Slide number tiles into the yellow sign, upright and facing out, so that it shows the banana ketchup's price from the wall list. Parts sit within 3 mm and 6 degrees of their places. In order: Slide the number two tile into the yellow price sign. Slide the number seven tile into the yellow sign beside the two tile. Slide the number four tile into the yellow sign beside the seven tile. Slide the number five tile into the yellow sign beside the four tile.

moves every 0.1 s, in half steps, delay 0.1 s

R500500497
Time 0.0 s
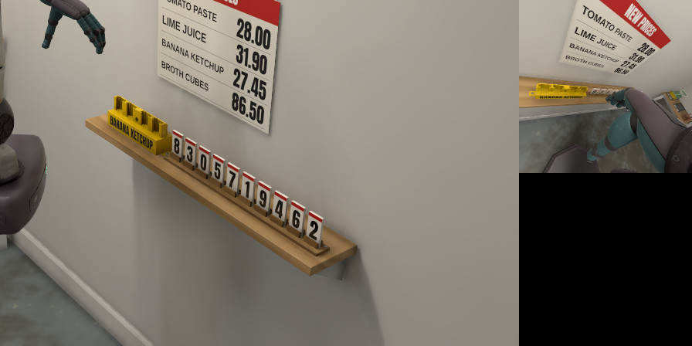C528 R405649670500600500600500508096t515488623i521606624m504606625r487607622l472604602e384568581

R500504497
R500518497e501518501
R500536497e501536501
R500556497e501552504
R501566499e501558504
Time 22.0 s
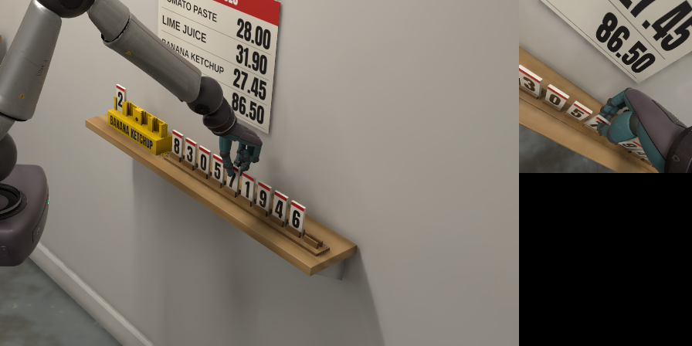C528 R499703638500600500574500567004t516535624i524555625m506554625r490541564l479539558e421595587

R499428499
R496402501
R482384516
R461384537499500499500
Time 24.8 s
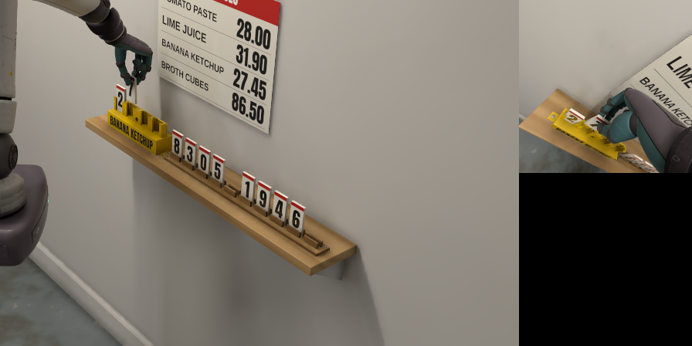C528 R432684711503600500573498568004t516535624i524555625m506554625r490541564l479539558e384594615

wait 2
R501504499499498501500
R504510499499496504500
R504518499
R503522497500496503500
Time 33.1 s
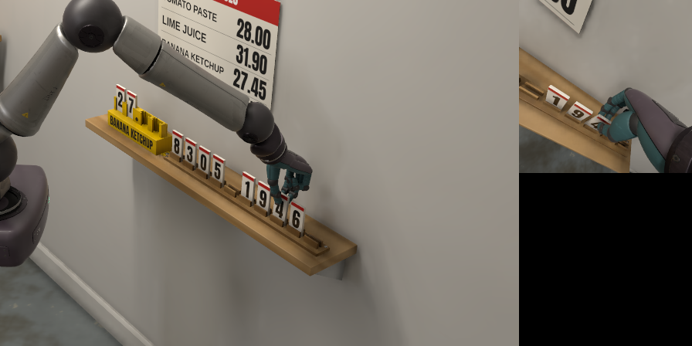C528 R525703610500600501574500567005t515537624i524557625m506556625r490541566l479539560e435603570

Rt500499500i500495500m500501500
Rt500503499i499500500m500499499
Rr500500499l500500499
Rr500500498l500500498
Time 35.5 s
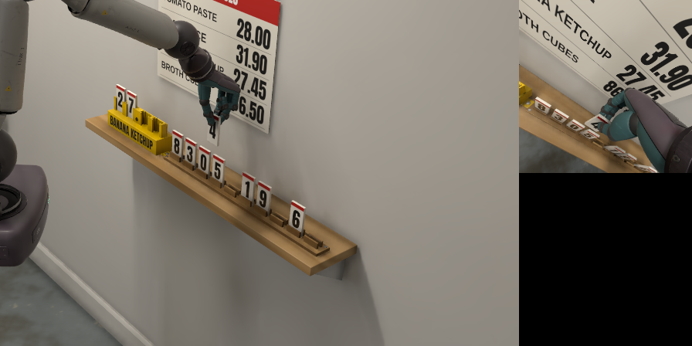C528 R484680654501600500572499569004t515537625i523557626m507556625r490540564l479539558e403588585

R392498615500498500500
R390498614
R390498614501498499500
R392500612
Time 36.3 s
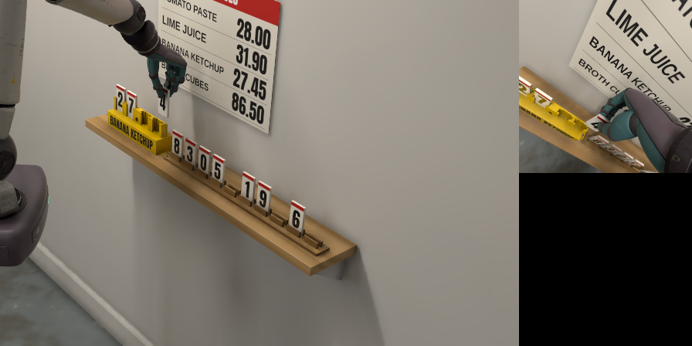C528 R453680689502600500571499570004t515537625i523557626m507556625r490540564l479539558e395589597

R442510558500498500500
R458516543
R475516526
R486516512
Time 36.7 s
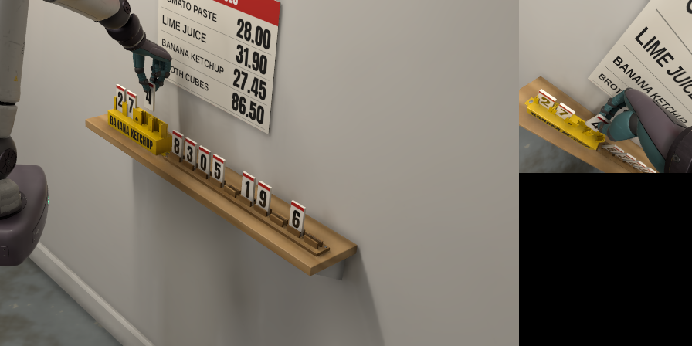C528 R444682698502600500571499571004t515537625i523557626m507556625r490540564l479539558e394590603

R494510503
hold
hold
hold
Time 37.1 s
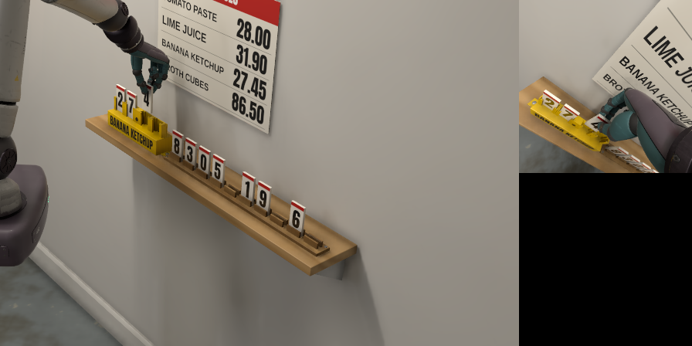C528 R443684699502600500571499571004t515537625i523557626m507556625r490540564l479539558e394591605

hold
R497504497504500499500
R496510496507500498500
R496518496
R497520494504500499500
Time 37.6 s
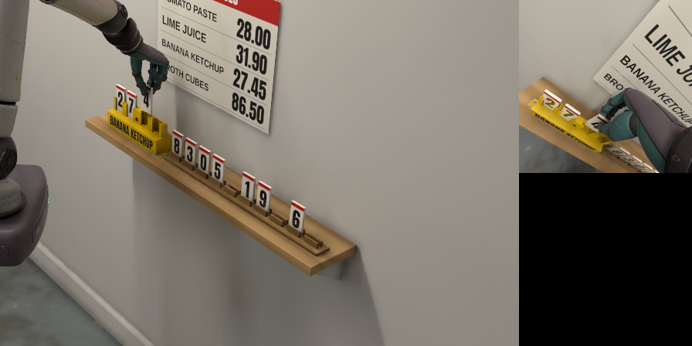C528 R443685699502600502571497571004t515537625i523557626m507556625r490540564l479539558e394591605

R499518496
hold
hold
hold
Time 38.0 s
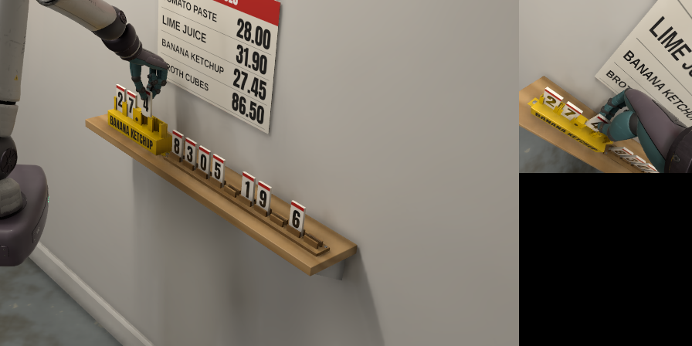C528 R443687699503600503571496571004t515537625i523557626m507556625r490540564l479539558e393591606

hold
R500510497
R501524499
R501536499
R500540497
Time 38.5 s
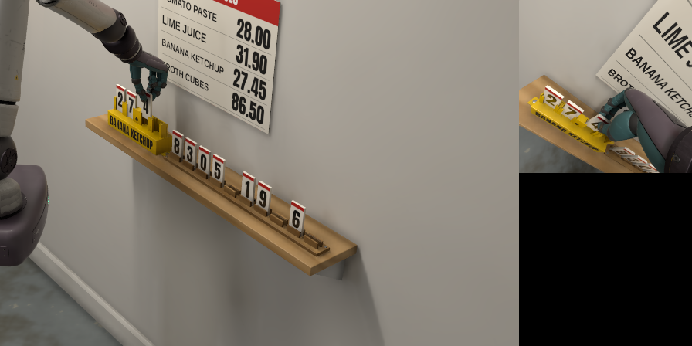C528 R443690699503600503571496571004t515537625i523557626m507556625r490540564l479539558e393591607

R500534497
R499526496503500500500
R500514497
hold
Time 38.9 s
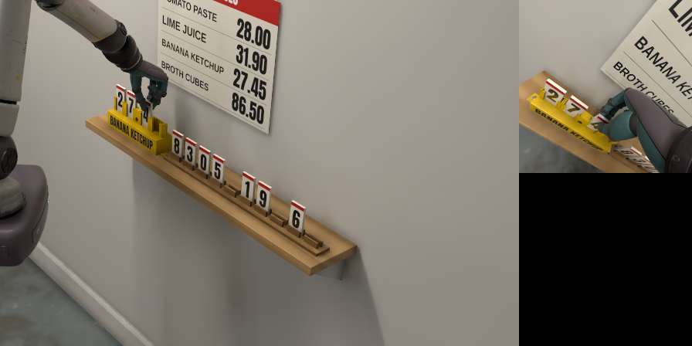C528 R443695699503600503571496571004t515537625i523557626m507556625r490540564l479539558e393593610

R499502499500500500500
hold
R499500499
hold
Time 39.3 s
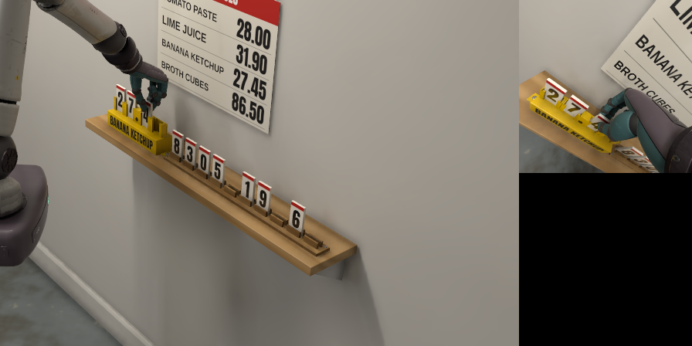C528 R443695699503600504571496571004t515537625i523557626m507555625r490540564l479539558e393593610

Rt500501500
Rm500499500
R500496497t500499500i500501500m500501500
Rt500497500i500504500m500504500
R500492497t500495500i500506500m500506500
R499478499t500490500i500510500m500511500r500500501l500500501
R501462496
R518448478r500500502
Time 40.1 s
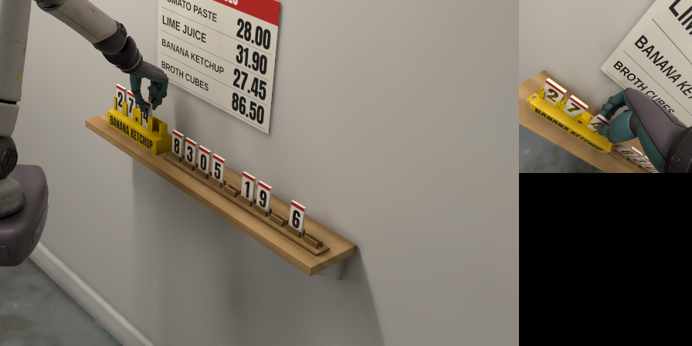C528 R443695699503600503571496571015t515532625i523562625m507562625r490540564l479539558e393593610

R537446456l500500501
R562460430499502501500
R580478408
R593494395
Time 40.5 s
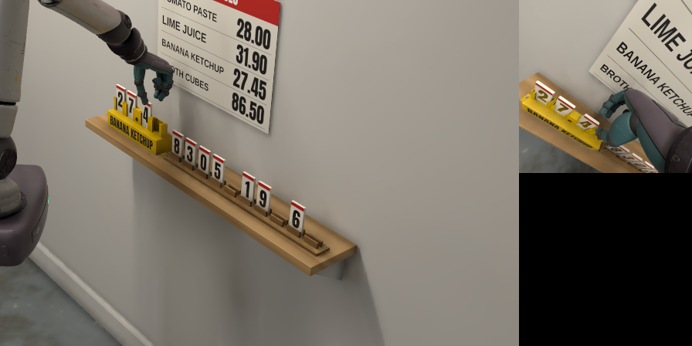C528 R447687694503600504571496570026t515526625i523567626m507568625r490540566l479539559e394590603

R600504388499502501500
R601506386499502501500
R603508385497504503500
R603508385
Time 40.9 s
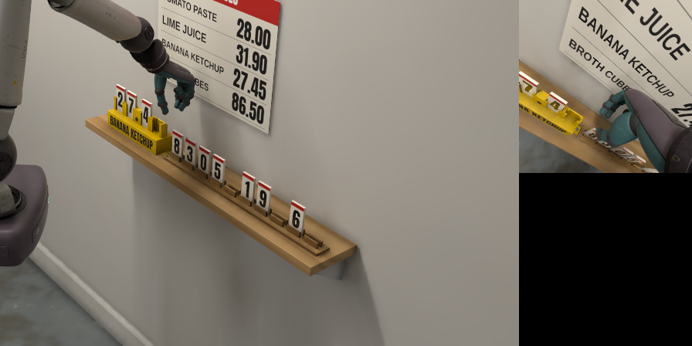C528 R462687678502600503572497570026t515526625i523568626m507568625r490540566l479539559e399589595

R601508386496504501500
R597510391
R589510399
R578516411499502501500
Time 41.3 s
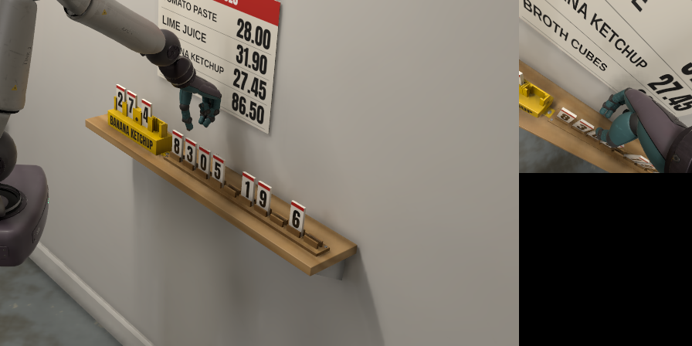C528 R478689662501600501573499568026t515526625i523568626m507568625r490540566l479539559e406589588

R565518424
R546526444
R530530463
R515528479
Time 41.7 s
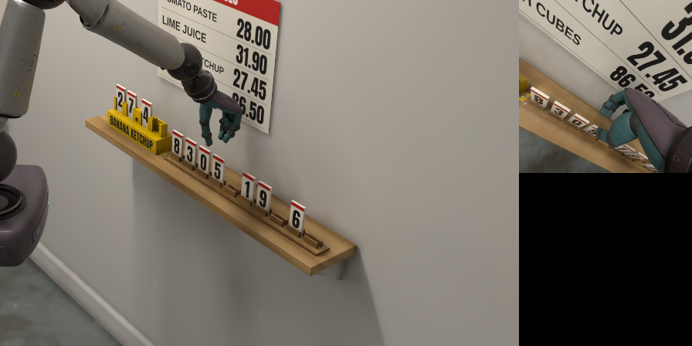C528 R489692650500600500574500568026t515526625i523568626m507568625r490540566l479539559e412591583

R505522489
hold
R499506496
R499502499
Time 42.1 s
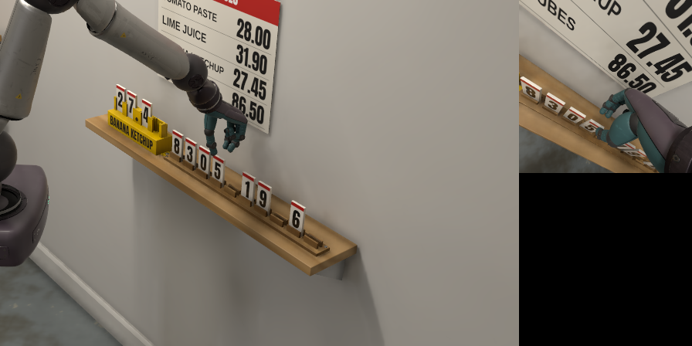C528 R491695647500600500574500568026t515526625i523568626m507568625r490540566l479539559e415592583

hold
hold
hold
R499512499499502499500t500507500i500495500m500495500
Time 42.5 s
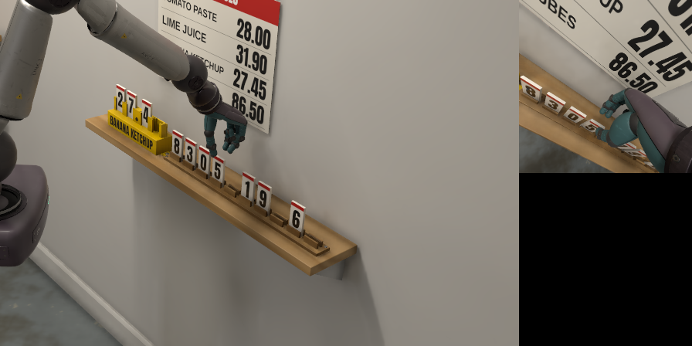C528 R491696647500600500574500568026t515526625i523568626m507568625r490540566l479539559e416592583

R499528499
R497538497i500494500m500495500
R499540496t500506500i500494500m500495500
R497530497t500505500i500494500m500495500
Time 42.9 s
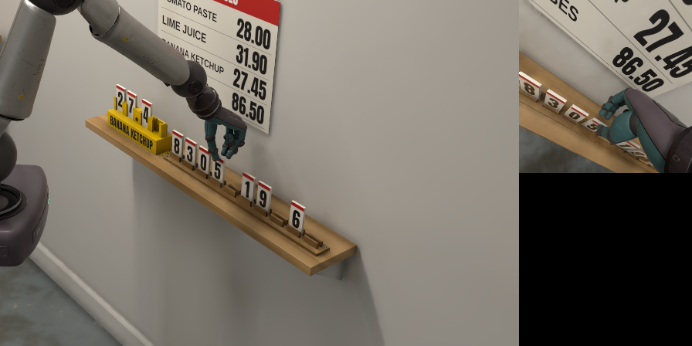C528 R491700647500600499574500567015t515533625i523562626m507562625r490540566l479539559e417593584

R497522497t500505500i500494500m500495500
Rt500506500i500494500m500495500
Rt500505500i500494500m500495500
Rt500501500i500499500m500495500
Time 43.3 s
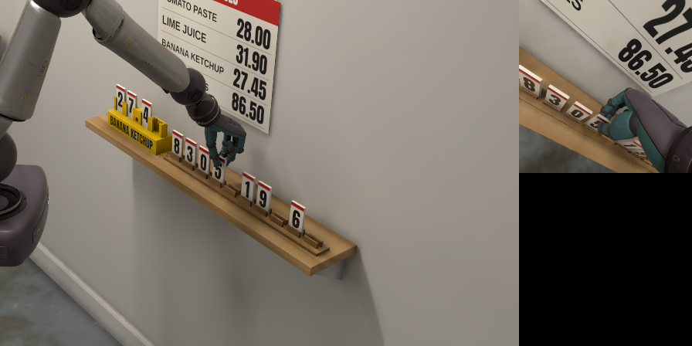C528 R491703647500600499574500567004t515538625i524556626m507557626r490540566l479539559e419594585

Rt501505498i500497498m500499499r500500499
Rl500500499
Ri500498499r500500498
Rl500500498
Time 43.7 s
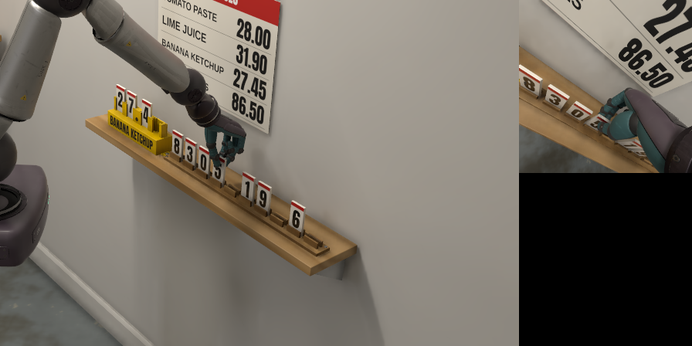C528 R491703647500600499574500567003t515538625i524555626m507556625r490540565l478539559e419594585

hold
hold
R499482499
R499464499
R500430497
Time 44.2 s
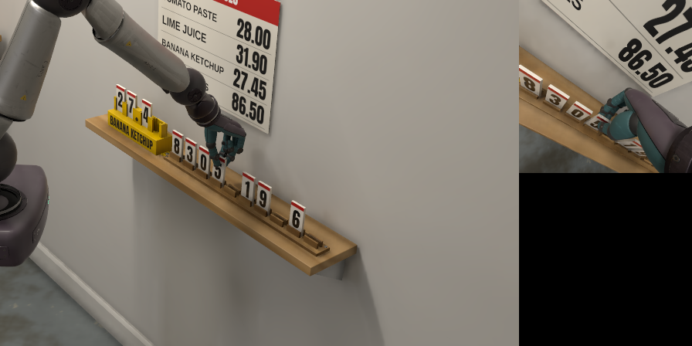C528 R491703647500600499574500567003t515538625i524556626m507557625r490540564l478539557e419594585

R497404500501500499500
R485386513
R467384532501502499500
R443410559
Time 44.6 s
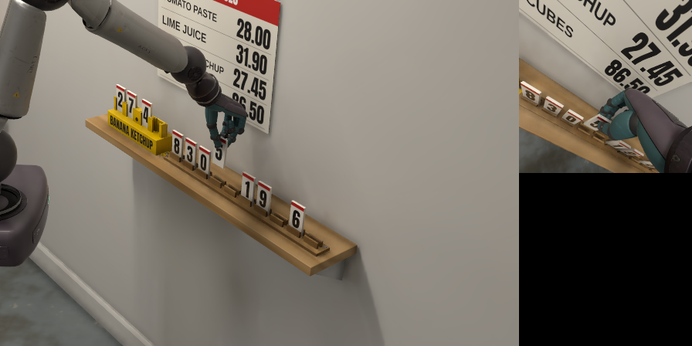C528 R490689648501600500574500567003t515538625i524556626m507557625r490540564l478539557e413591583

R421442582
R406472598501502499500
R399488605501504499500
R396496608
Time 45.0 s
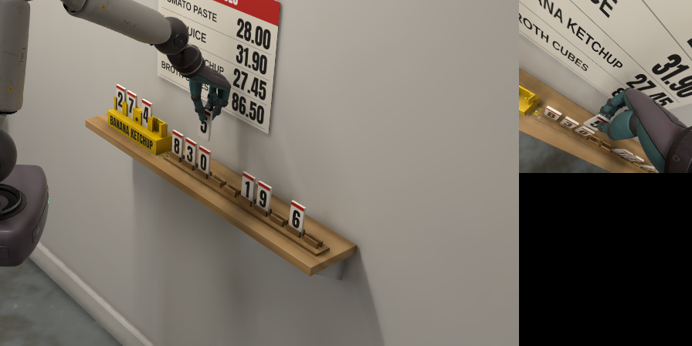C528 R479680660501600500575499566003t515538625i524556626m507557625r490540564l478539557e403588585

R396498608501504499500
R400500604
R407500596501504499500
R418502585
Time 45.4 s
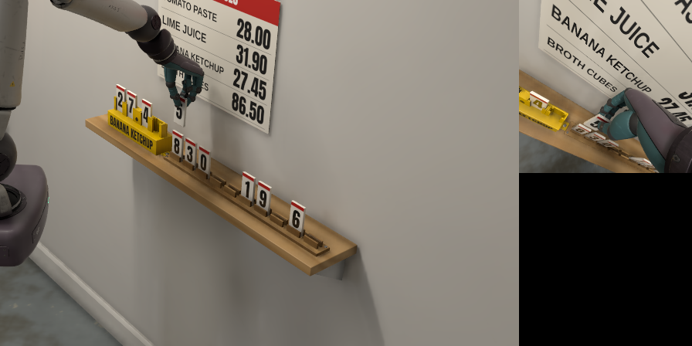C528 R464680677502600500576499565003t515538625i524556626m507557625r490540564l478539557e398588591

R431506572
R444512555
R460516539
R475516523
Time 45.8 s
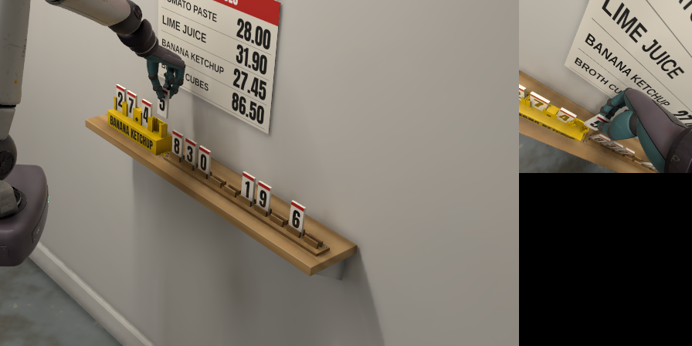C528 R453681688502600500577498564003t515538625i524556626m507557625r490540564l478539557e397589597

R486516512
hold
R497506500
hold
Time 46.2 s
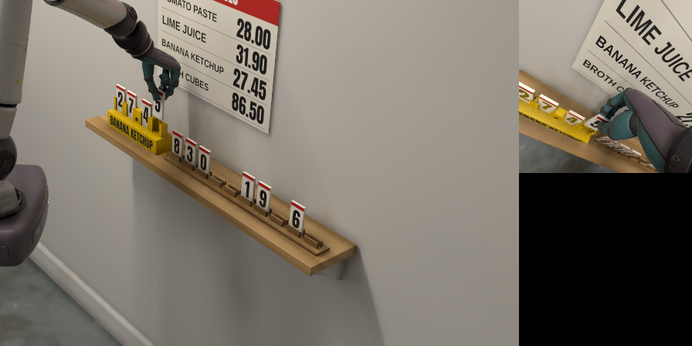C528 R451684690502600501577498564003t515538625i524556626m507557625r490540564l478539557e397590600

hold
R499498499501500499500
hold
R497498497
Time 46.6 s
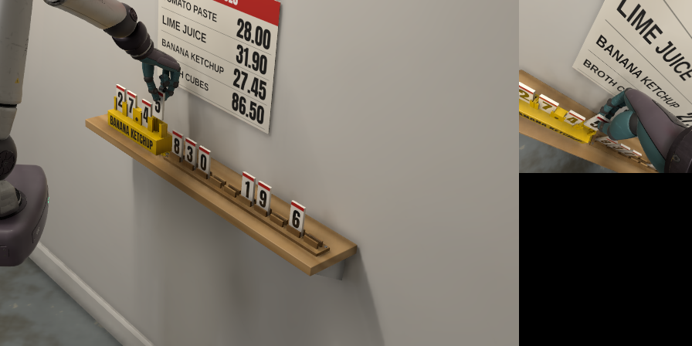C528 R451684690502600501577498564003t515538625i524556626m507557625r490540564l478539557e397590600

hold
hold
R499502496501502499500
R497506494503502494500
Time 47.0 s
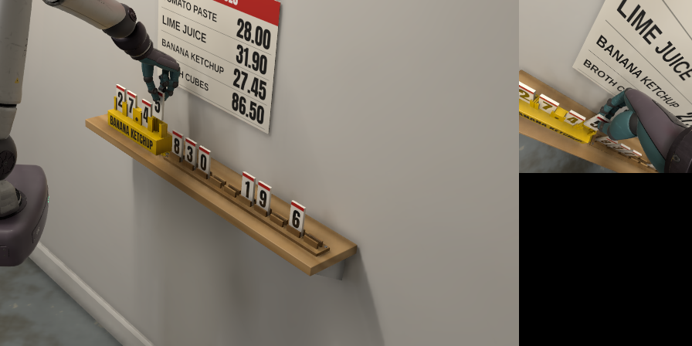C528 R451684690503600501577497564003t515538625i524556626m507557625r490540564l478539557e397590600

R497514494
R496518496
R499516496
hold
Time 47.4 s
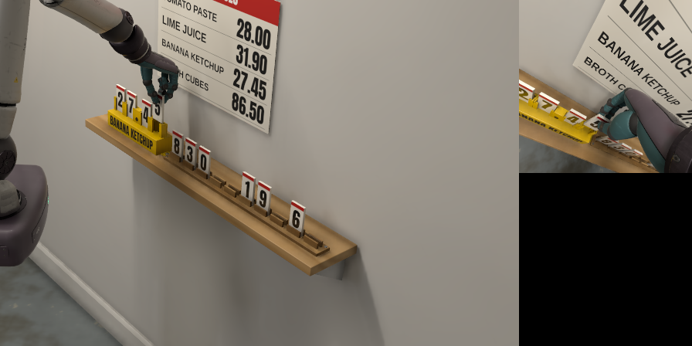C528 R451686690505600502577495563003t515538625i524556626m507557625r490540564l478539557e396590600

hold
hold
hold
R499512499
R499524499
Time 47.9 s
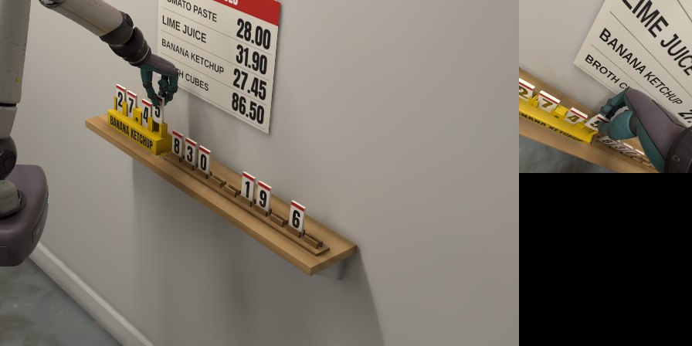C528 R451687690505600502577495563003t515538625i524556626m507557625r490540564l478539557e396590601

R497538497
R497542497
R497536497
R499526499
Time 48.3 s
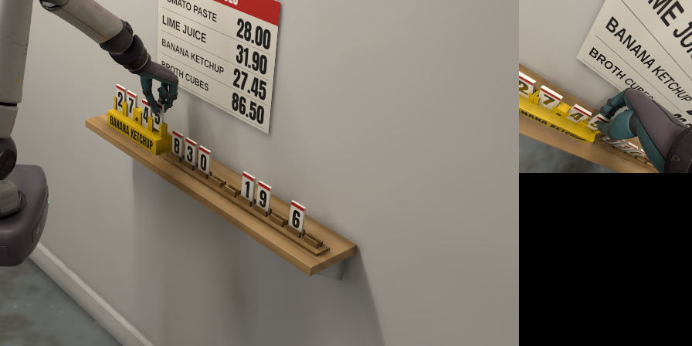C528 R451693690505600502577495563003t515538625i524556626m507557625r490540564l478539557e396591604

hold
R499506499
hold
hold
Rt501503499
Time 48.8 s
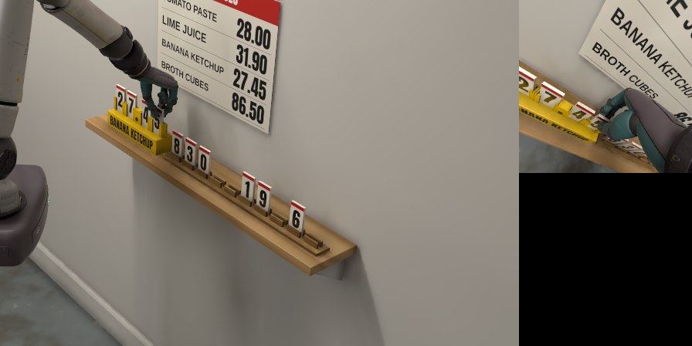C528 R451695690505600502577495563003t515538625i524555626m507557625r490540564l478539557e396591606

R499498499t500501500i500499500m500499500
R499496499t500499500i500501500m500501500
R499492499t500497500i500504500m500504500
R500478497t500495500i500506500m500506500
R499460496t500484500i500515500m500516500r500500501l500500501
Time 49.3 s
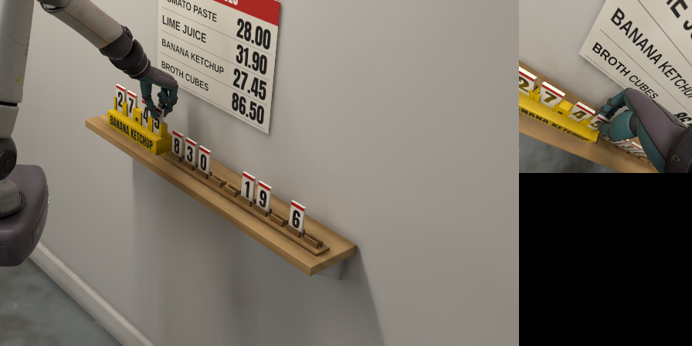C528 R451695690505600502577495563007t515536625i524558626m507559625r490540564l478539557e396591606

R491432492t500483500i499516500m500515500
R481412482r500500502l500500502
R455410460m499504500l501500501
R430422435t500499500l501500501
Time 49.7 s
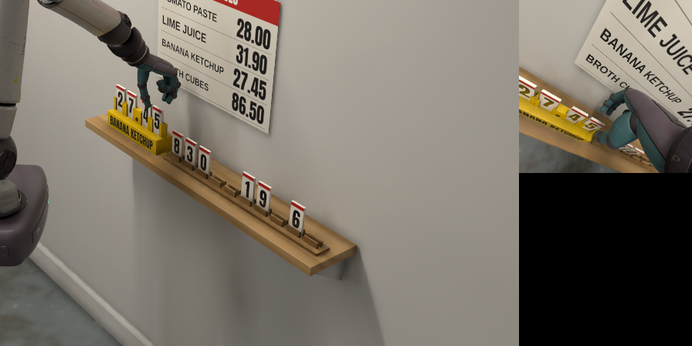C528 R450685689505600502577494563039t515520625i524574626m507574625r490540566l478539559e395590600

R417442425500500500500
R421456426
R438470443
R457480461
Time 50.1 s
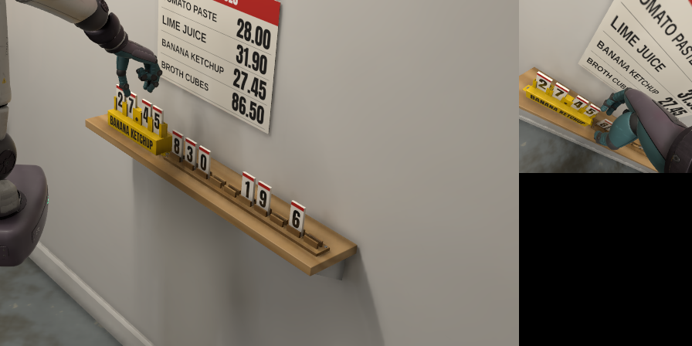C528 R438676678506600503577494563040t515519625i523575626m506575625r490540566l479539559e387586585

R476490476
hold
hold
hold
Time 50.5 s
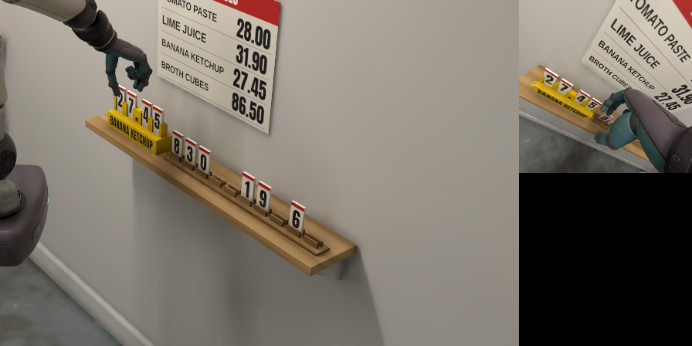C528 R434674675505600502577494563040t515519625i523575626m506575625r490540566l479539559e383585579

hold
hold
hold
R500498497
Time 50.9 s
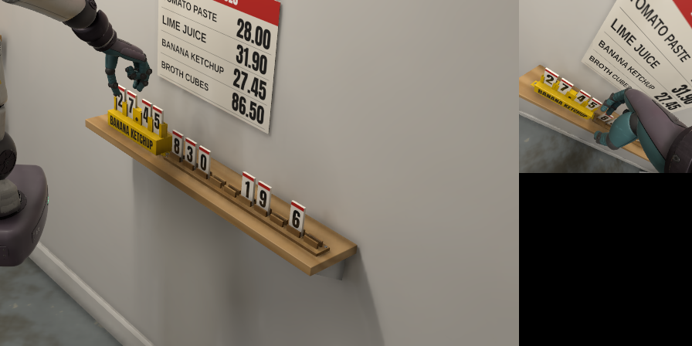C528 R434674675505600502577495563040t515519625i523575626m506575625r490540566l479539559e383585579

hold
hold
R500498497
hold
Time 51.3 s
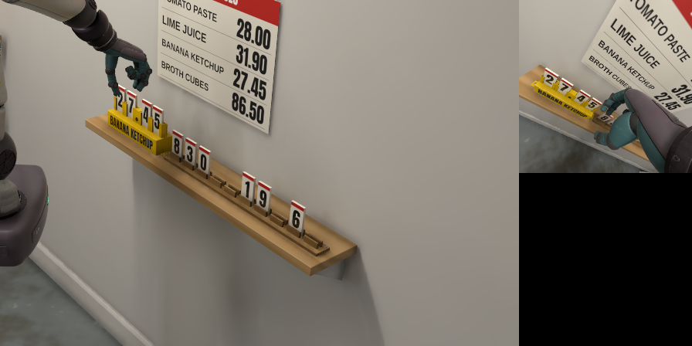C528 R434674674505600502577494563040t515519625i523575626m506575625r490540566l479539559e383585579

hold
hold
hold
hold
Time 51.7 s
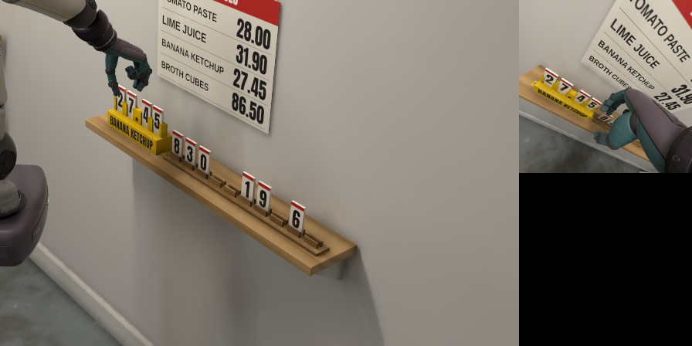C528 R434674674505600502577494563040t515519625i523575626m506575625r490540566l479539559e383585579

done
